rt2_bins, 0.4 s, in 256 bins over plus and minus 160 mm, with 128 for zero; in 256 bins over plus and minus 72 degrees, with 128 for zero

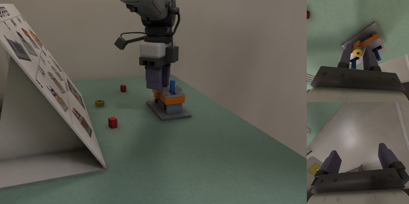R 446 68 321, -4 14 -99, 88 -46 -10, 94. L 508 423 79, 0 0 -100, 66 -75 0, 32. Base. Camera -124 658 264, 89 -31 -33, -33 -94 1

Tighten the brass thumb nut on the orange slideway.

0 128 128 128 128 128 128 0 128 128 128 128 128 217 169 128 128 128
